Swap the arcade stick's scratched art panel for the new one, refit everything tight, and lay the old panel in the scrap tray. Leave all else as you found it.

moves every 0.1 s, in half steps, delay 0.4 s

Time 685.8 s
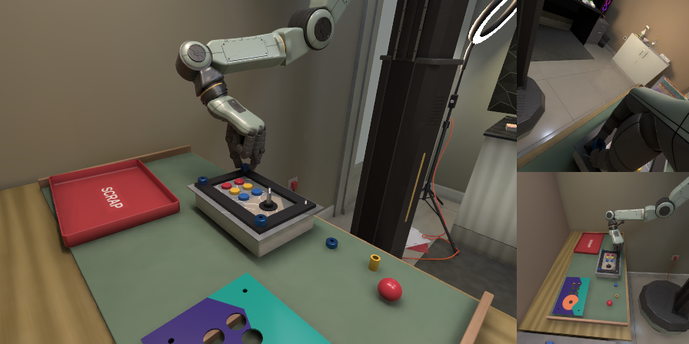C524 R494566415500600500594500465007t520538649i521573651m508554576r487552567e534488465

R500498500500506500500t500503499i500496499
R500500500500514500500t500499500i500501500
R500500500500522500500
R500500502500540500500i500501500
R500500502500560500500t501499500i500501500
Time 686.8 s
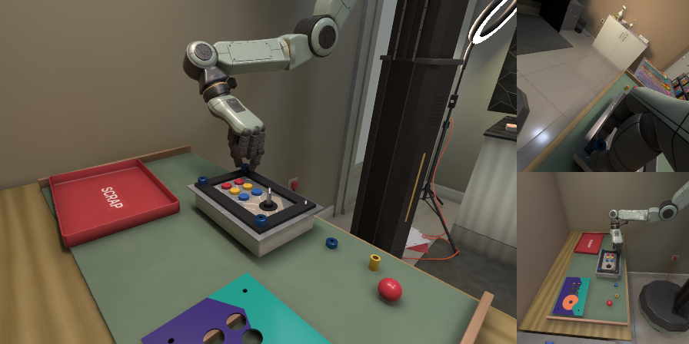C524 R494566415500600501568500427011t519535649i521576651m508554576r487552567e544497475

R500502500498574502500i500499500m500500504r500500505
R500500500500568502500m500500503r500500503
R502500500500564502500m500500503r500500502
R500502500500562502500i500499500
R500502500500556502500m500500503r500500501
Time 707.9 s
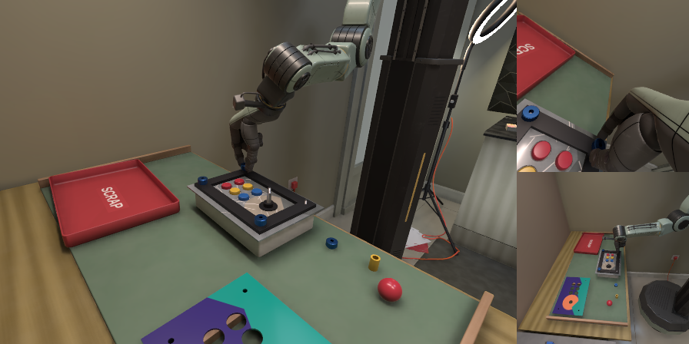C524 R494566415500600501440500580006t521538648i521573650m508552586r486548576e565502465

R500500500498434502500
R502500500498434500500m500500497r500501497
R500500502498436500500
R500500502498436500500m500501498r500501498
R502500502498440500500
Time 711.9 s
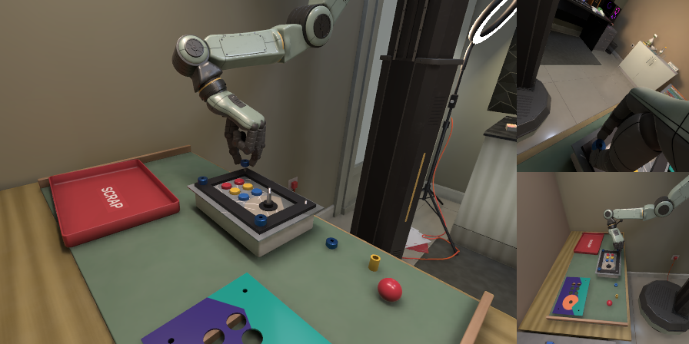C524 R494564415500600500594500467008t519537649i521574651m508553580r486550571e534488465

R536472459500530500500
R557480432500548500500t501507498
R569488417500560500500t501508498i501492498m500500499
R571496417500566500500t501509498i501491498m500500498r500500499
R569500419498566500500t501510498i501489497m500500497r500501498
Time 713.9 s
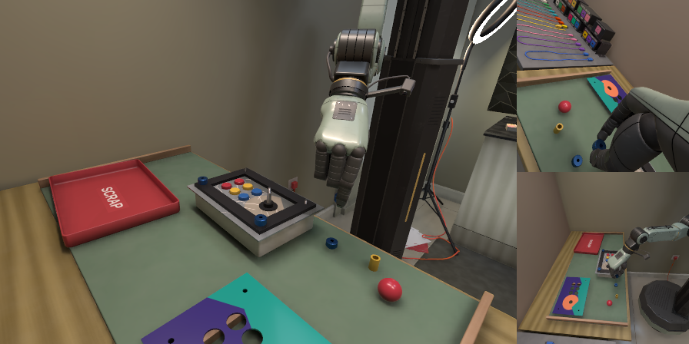C524 R542562359501600500453500412007t519537649i521573650m508554576r486551568e578505470

R502556500500526502500
R500538500500516502500
R500522500500508500500
R500508500t501510497i502491497r500501499
Rt501507498i501494498
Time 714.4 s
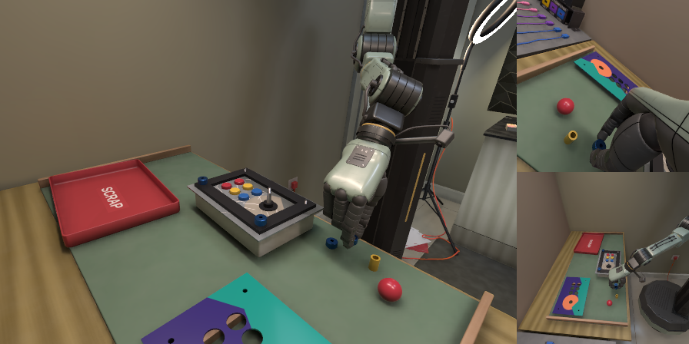C524 R545579356500600500427500431007t519537649i521573650m508554576r486551568e580503462

Rt501506499i501495499m500499502r500500501
Rr500499503
Rt500503499i500497499m500500501r500499501
Rt500501500i500500499m500501499r500501499
Rt500500499i500501500r500501498
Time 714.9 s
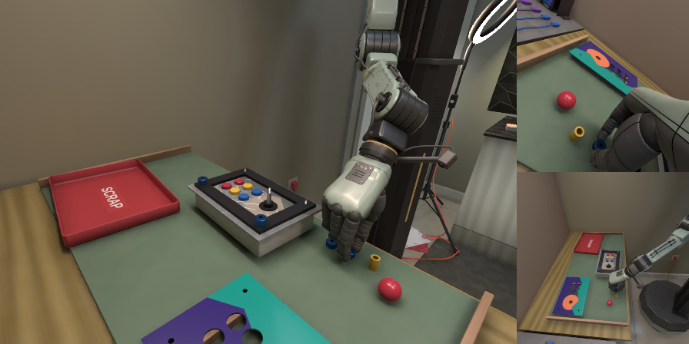C524 R545583356500600500424500435008t519537649i521573650m508554576r486552567e580502460

Ri500501500
Rt500499499i500501500
Rt500499500i500502500
Rt500495500i499507500m500499501r500499501
Rt500491501i498512500m500499505r500498505
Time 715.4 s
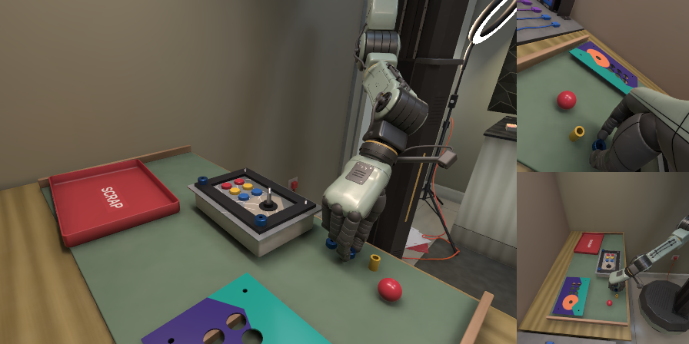C524 R545583356500600500424500435010t519536649i521574650m508555576r486552568e580502460

Rt500489500i497516499m500498508r500497508
Ri498516499m500500506r500497508
Ri499510500m499500507r500499506
Ri500500501m499500506r500500504
R500498500i501495500r500500503
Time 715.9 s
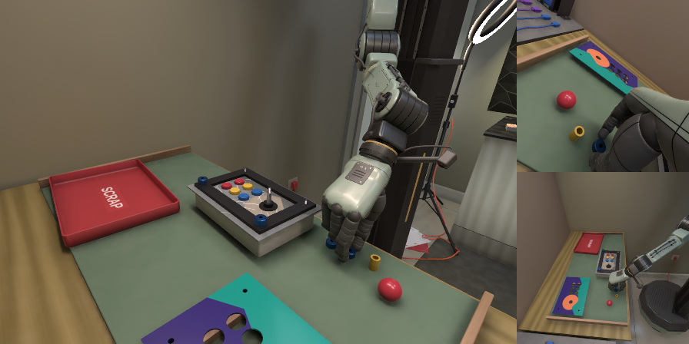C524 R545583356500600500424500435023t519528649i520585650m508553581r486550572e580502460

R500496500i501495500m500500502
R500484500500502500500i500497500m500500501
R500468500500504500500
R494444500500514500500
R484422503500528500500i500499500
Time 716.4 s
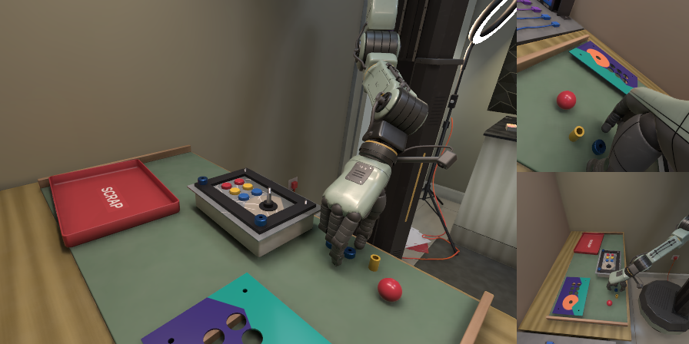C524 R545583356500600500424500435029t519523648i520590650m508552589r486548579e580502460

R464420501500542500500
R442432502502552500500
R418452503502558500500
R398474504502564500500
R394486504502562500500
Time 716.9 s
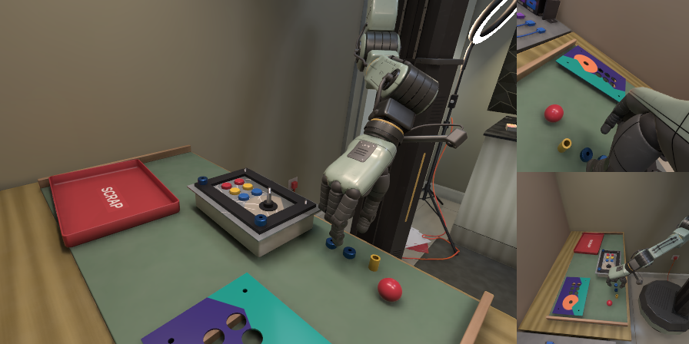C524 R542568356500600499414500448029t519523648i519590650m508552589r486548579e581502459

R400492504502554500500
R410496505502546502500
R430496505500534502500
R452498504500520502500
R476502503500510502500
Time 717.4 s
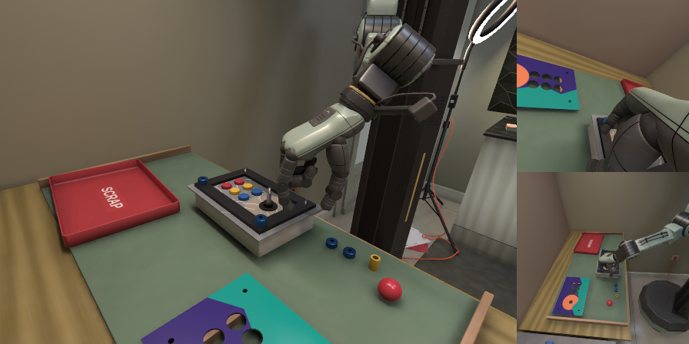C524 R518559357501600500400501502029t519523648i520590650m508552589r486548579e570490441

R494504500
R500504500500502500500
R500502500
hold
hold
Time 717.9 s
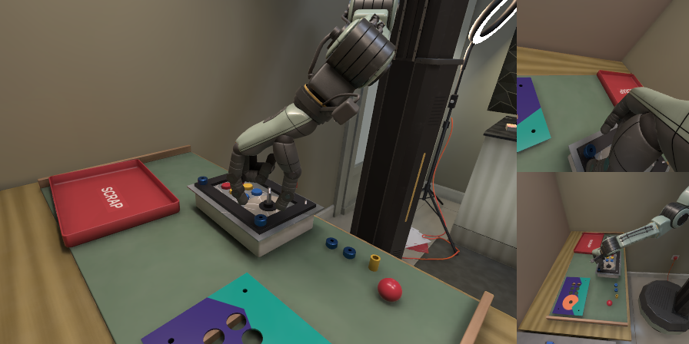C524 R503559358500600500403500525029t519523648i520590650m508552589r486548579e563482433

hold
R502500500
R504500502 B501500500
R506500502 B503500500
R508500502 B505500500
R510500504 B506500500
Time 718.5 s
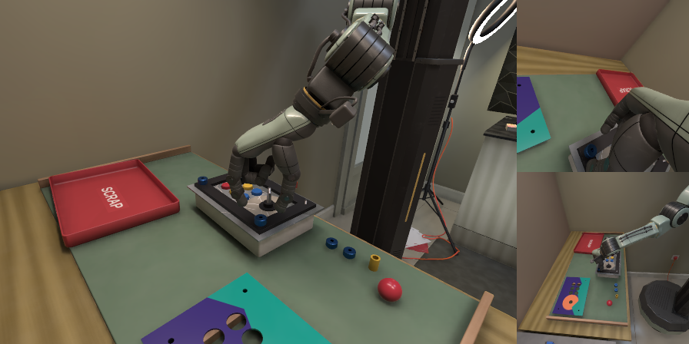C524 R503560358500600500403500526029t519523648i520590650m508552589r486548579e563481432

R512502504 B507500500
R516500505 B508500500
R518500505 B510500500
R520500505 B511500500
R522500507 B512500500
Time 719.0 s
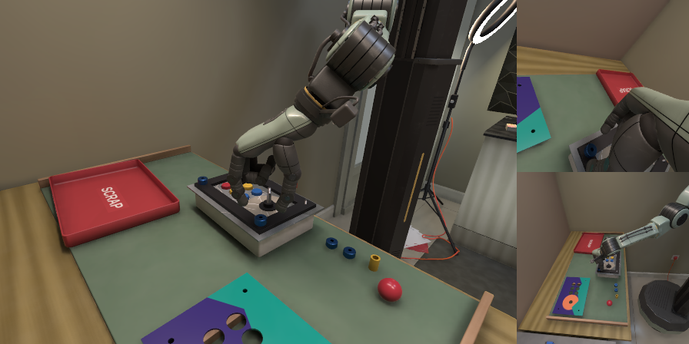C524 R503560358500600500403500526029t519523648i520590650m508552589r486548579e562483433

R524500507 B513500500
R526500507 B514500500
R526502509 B514500500
R528500509 B515500500
R530500507 B515500500
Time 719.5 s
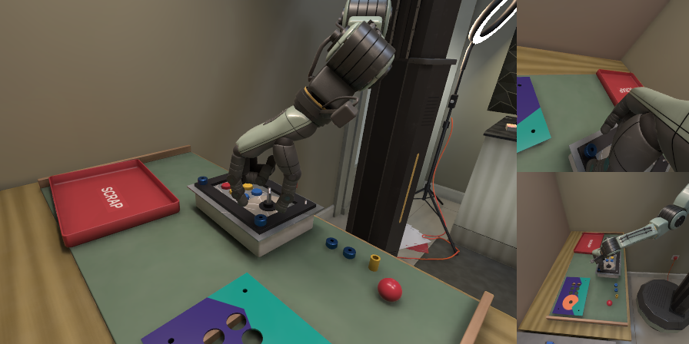C524 R504560358500600500403500526029t519523648i520590650m508552589r486548579e560487435

R530500509 B516500500
R530500509 B516500500
R530500509 B516500500
R528500509 B516500500
R530500509 B516500499
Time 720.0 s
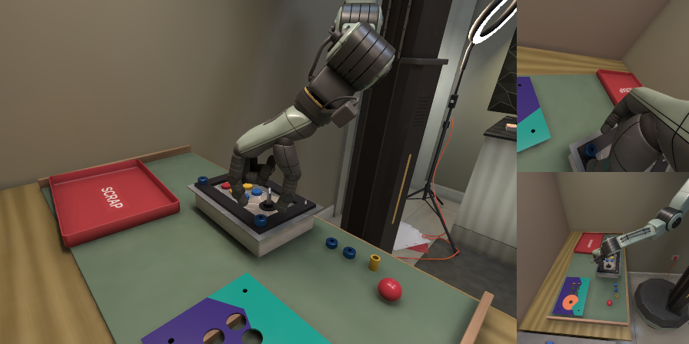C524 R504560358500600500403500526029t519523648i520590650m508552589r486548579e556491437

R530500507 B516500500
R528500507 B516500500
R528500509 B515500500
R526500509 B514500500
R526500507 B513500500
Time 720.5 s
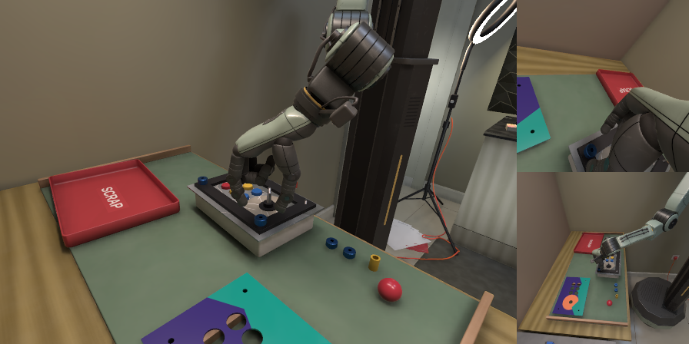C524 R503560358500600500403500526029t519523648i520590650m508552589r486548579e551494438

R524500507 B512500500
R522500507 B512500500
R520500505 B511500500
R516500503 B509500500
R514500503 B508500500
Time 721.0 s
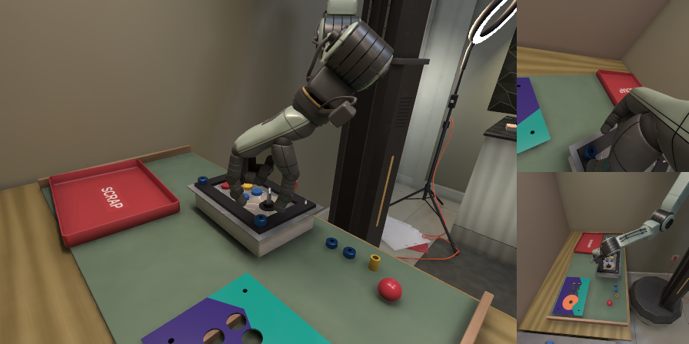C524 R503560358500600500403500526029t519523648i520590650m508552589r486548579e547496439

R514500503 B507500500
R510500504 B505500500
R508500504 B504500500
hold
hold
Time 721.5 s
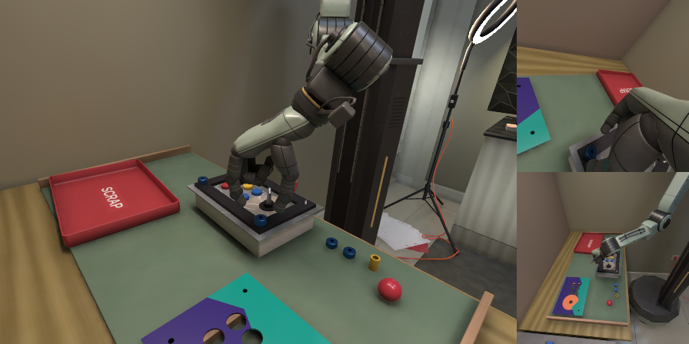C524 R503560357500600500403500526029t519523648i520590650m508552589r486548579e544497439

hold
R502510500500526500500t500502500i500497500
R502522500500552500500t500504500i500495500
R502526498500554500500i500495500
R502524498502546500500t500504500i500495500
